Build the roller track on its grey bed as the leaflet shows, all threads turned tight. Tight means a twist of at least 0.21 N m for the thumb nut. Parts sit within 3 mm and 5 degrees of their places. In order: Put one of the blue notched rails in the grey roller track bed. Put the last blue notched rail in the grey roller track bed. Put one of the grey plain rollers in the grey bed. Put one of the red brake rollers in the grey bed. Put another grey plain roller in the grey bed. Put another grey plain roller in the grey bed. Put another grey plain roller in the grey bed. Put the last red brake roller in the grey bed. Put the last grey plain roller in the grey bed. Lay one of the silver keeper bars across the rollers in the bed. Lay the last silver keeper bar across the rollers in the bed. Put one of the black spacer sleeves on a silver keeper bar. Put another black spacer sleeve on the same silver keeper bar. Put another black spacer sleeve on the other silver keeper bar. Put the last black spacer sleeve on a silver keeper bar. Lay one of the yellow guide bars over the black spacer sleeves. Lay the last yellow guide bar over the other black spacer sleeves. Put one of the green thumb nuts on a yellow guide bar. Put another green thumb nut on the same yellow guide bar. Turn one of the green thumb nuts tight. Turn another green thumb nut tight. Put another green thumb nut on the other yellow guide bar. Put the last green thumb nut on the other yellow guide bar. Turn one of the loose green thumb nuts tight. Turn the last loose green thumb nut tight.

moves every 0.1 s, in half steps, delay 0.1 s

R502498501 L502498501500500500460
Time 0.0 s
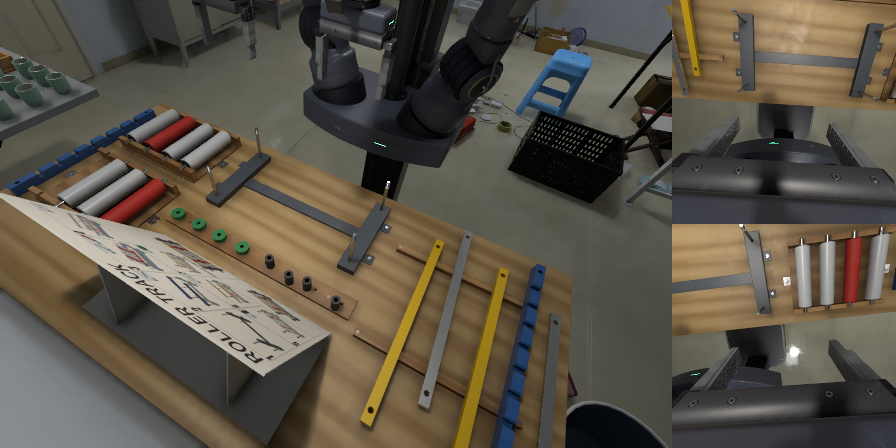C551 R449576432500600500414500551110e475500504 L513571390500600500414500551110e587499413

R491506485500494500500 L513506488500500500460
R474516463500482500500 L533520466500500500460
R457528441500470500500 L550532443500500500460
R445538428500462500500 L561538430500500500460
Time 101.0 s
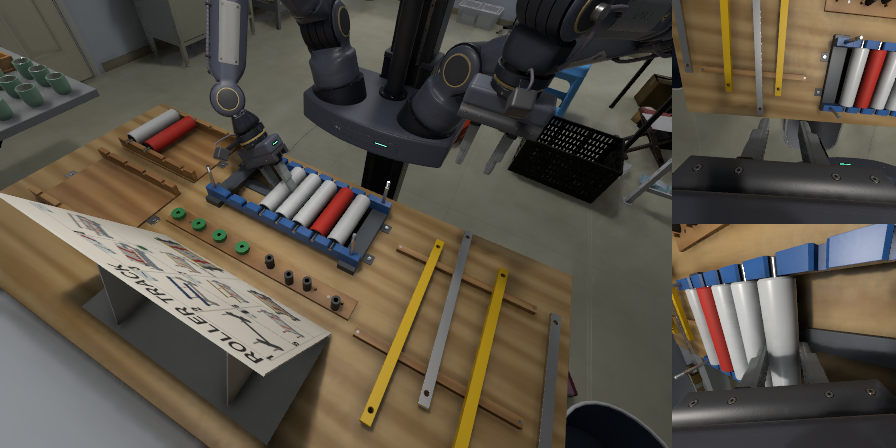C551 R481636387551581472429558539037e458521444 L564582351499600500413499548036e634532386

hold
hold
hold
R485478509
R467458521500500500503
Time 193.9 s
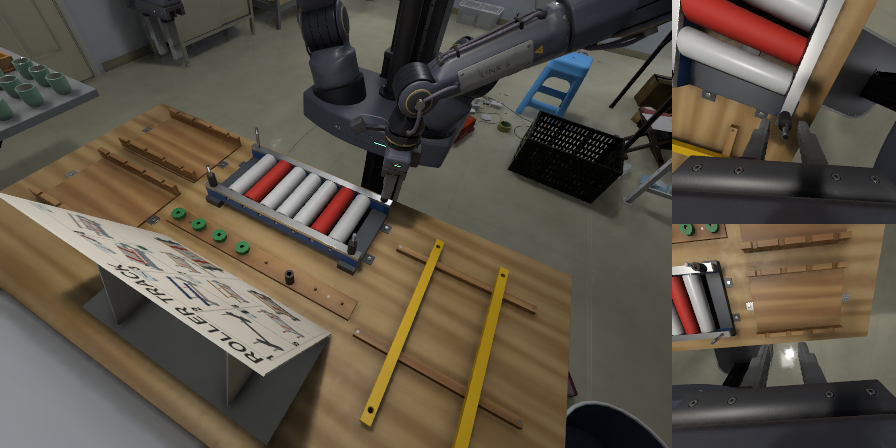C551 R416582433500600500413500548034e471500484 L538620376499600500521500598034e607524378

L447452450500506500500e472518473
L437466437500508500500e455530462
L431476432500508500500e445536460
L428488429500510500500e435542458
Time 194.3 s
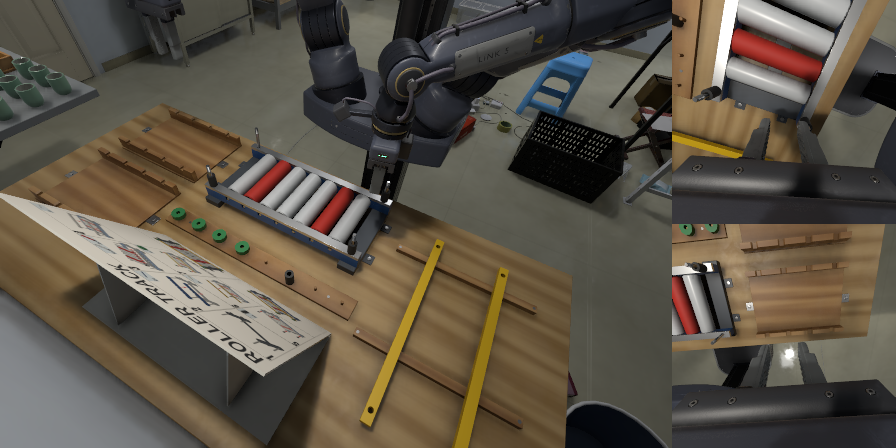C551 R416582433500600500413500548034e471500484 L528610366499600500525500597034e602526374

L428500429498510499500e430544460
L429516432498512499500e426550463
L430530434498514499500e427556468
L433540436497516501500
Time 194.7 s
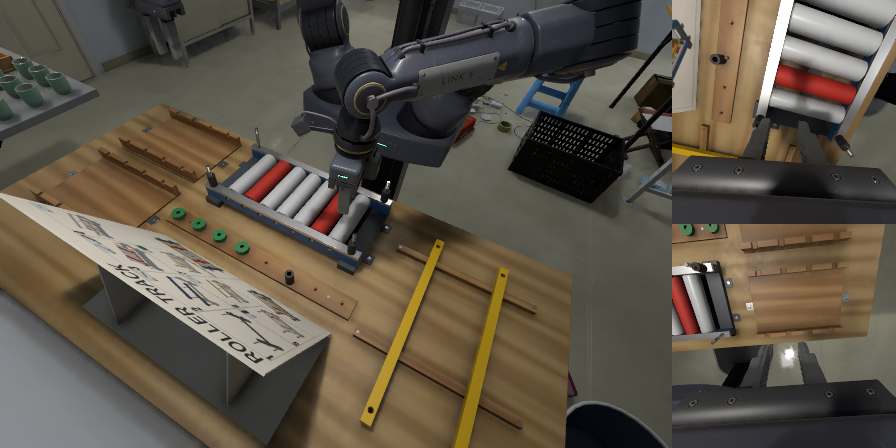C551 R416582433500600500413500548034e471500484 L512610351500600501532499595034e587536366

L433546436497516501500
L435546437497514501500
L436544439497512501500
L445544445497510501500
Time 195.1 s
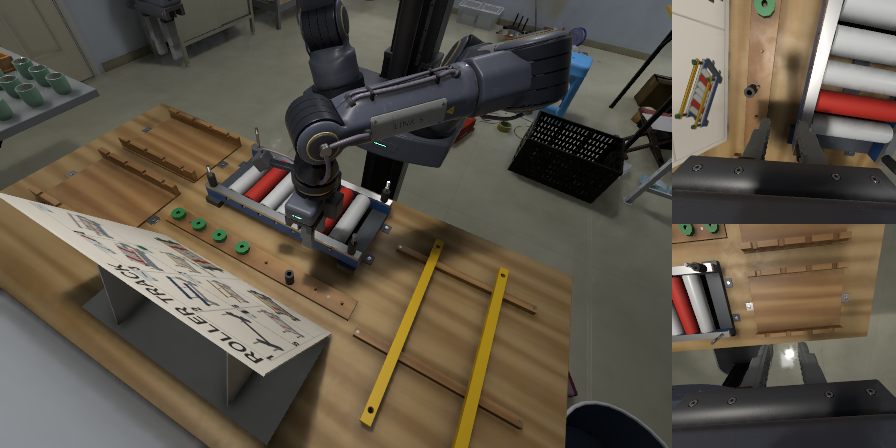C551 R415582433500600500413500548034e471500484 L497619337500600501543499590034e571548361

L457540456497508501500
L476536475
L492532492
L501520498
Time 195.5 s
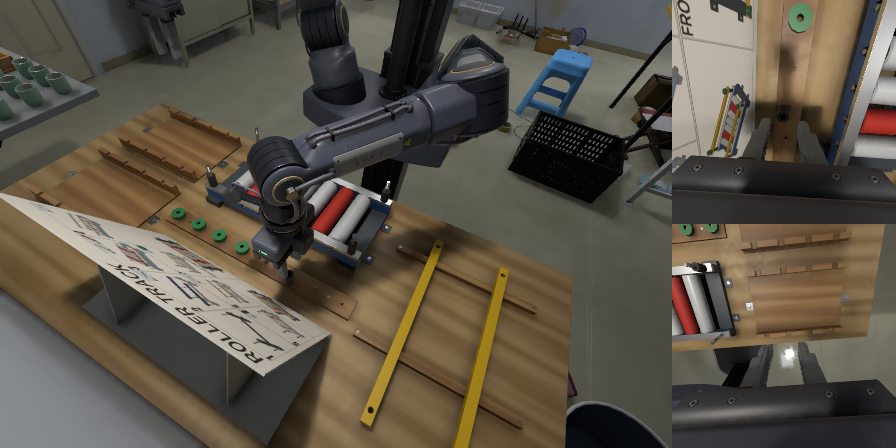C551 R415582433500600500413500548034e471500484 L487628328500600500548500588034e557559362

L503506499500500500500
hold
hold
L503518503499502502500e504514495
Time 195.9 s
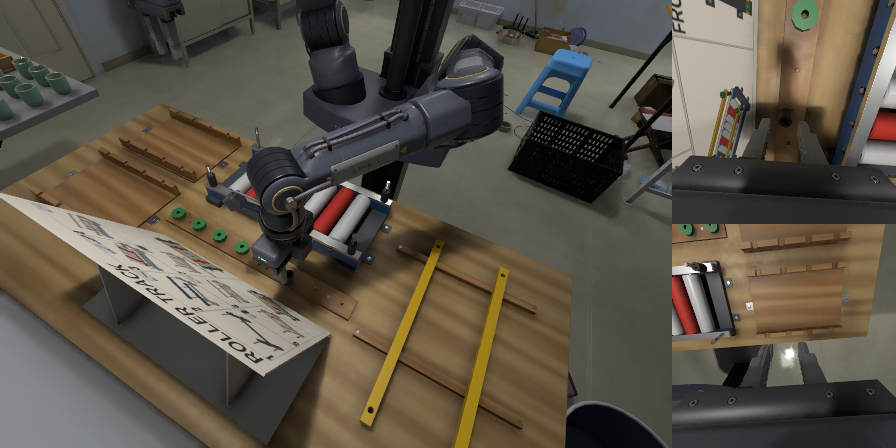C551 R415582433500600500413500548034e471500484 L487631327500600500548500588034e557560362

L505536504e506526492
L505542504
L502532501
L502518501
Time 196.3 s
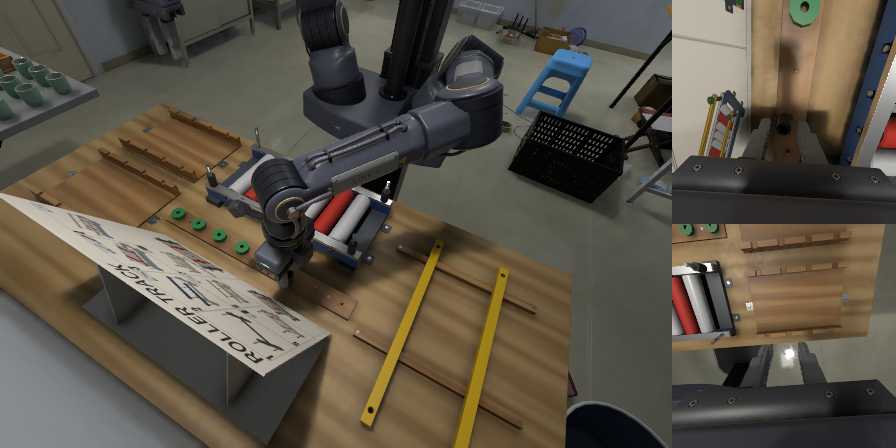C551 R415582433500600500413500548034e471500484 L487637328500600500549500587034e558564361

hold
L502498501
hold
L501498503500500500466
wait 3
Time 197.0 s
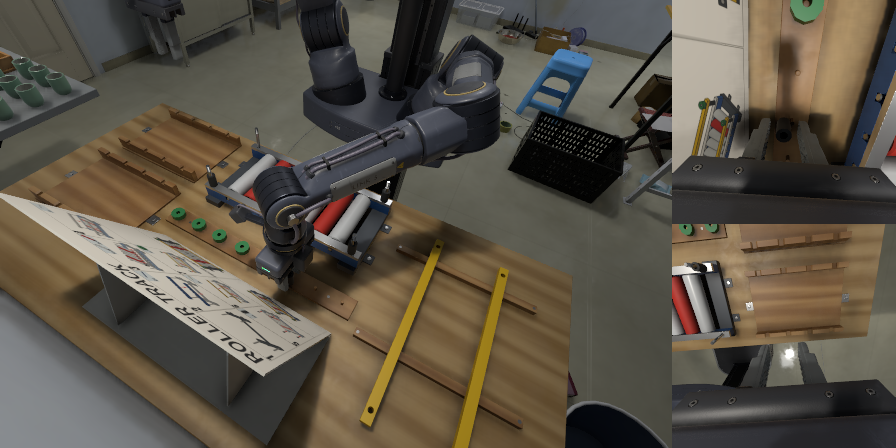C551 R415582433500600500413500548034e471500484 L487639328500600500549500587034e557565360

hold
hold
hold
hold
hold
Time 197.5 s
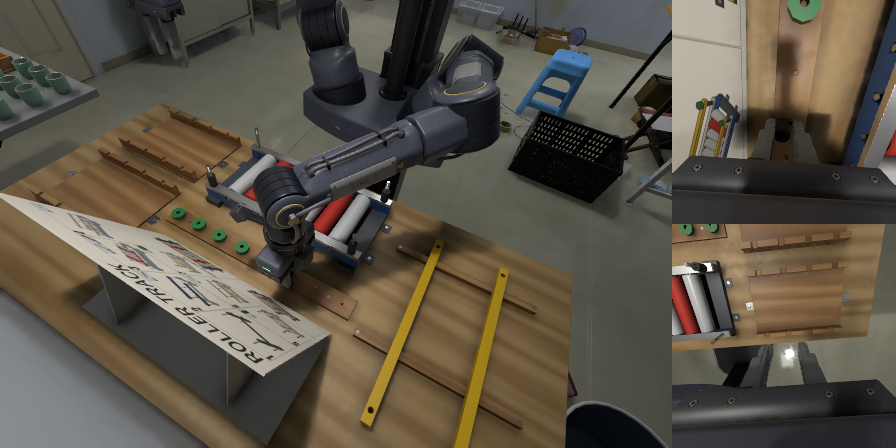C551 R416582433500600500413500548034e471500484 L488639328500600500549500587021e557565360

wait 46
L502498501500500500500
hold
hold
hold
L502498501500500500513
hold
hold
hold
hold
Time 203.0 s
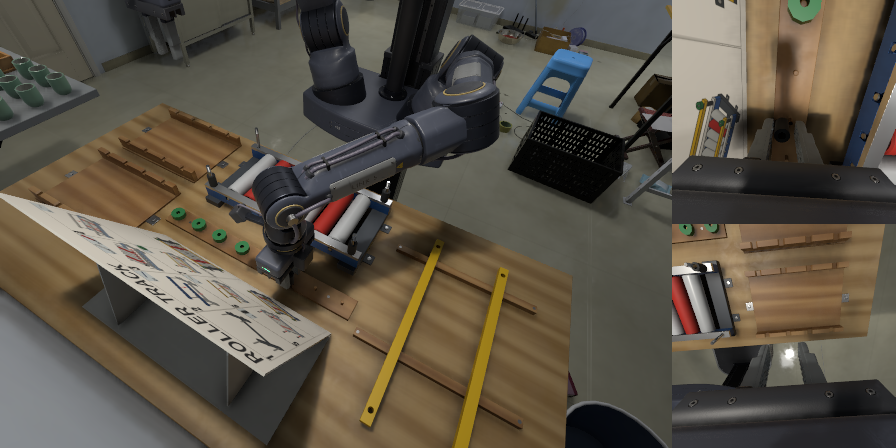C551 R415582433500600500413500548034e471500484 L488639328500600501549499587033e557565360

hold
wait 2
L500480500497500501500
L501460498
L501450498499500502500
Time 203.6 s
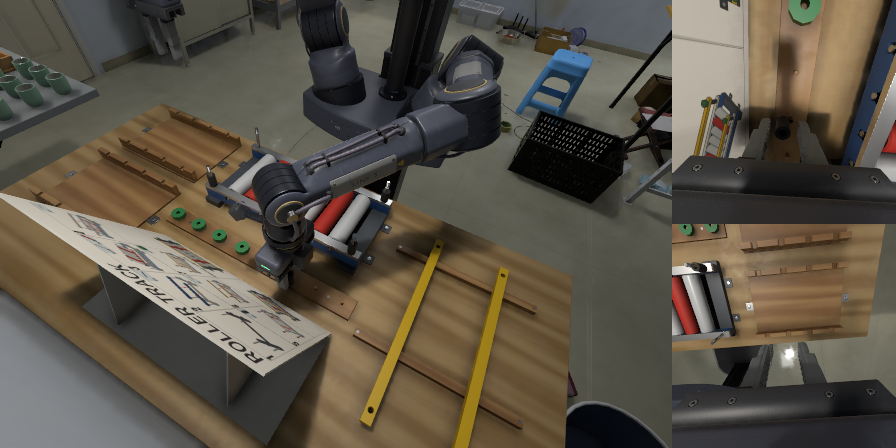C551 R415582433500600500413500548034e471500484 L487637328500600500549500587034e557564361

L502454501
L501464503
L501480503
L502502501
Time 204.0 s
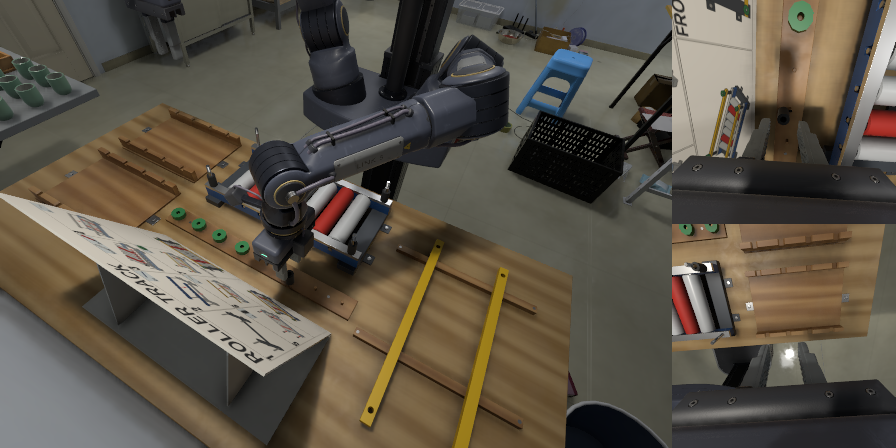C551 R415582433500600500413500548034e471500484 L487628328499600500549500587034e558559361

L502516501
L502516501
hold
hold
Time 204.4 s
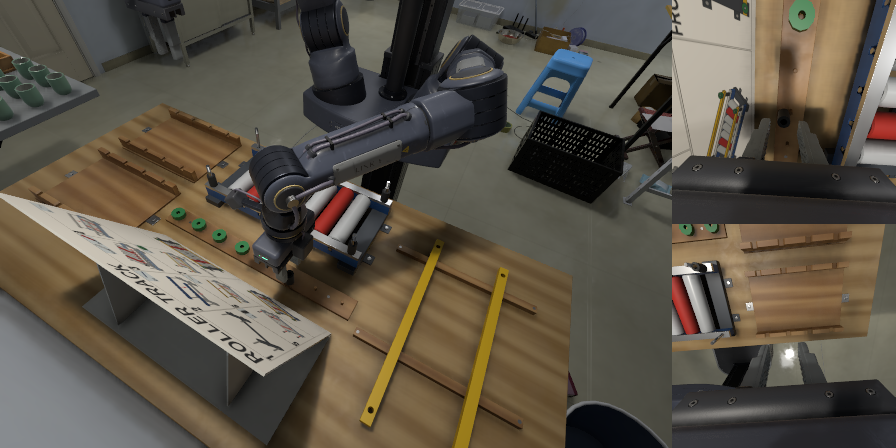C551 R415582433500600500413500548034e471500484 L487631328499600500549500587034e558560361

hold
L502518501
L504536502
L504542502
L502532501
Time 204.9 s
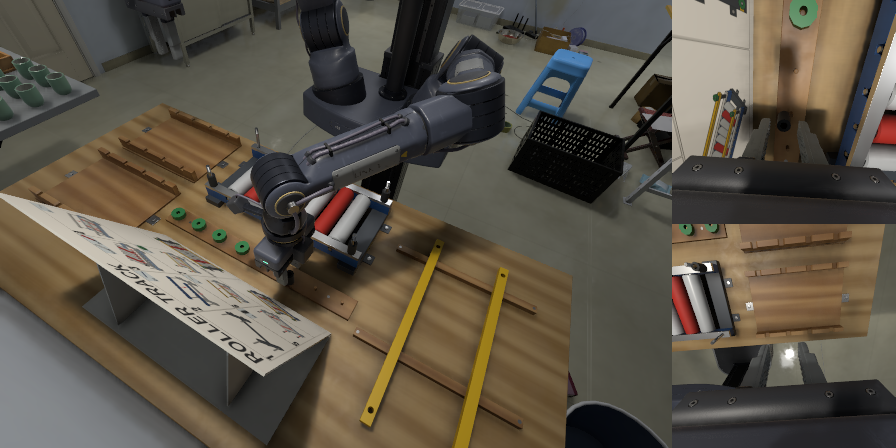C551 R415582433500600500413500548034e471500484 L487635328500600500549500587034e558562361

L502518501
hold
hold
L502498501500498500466
hold
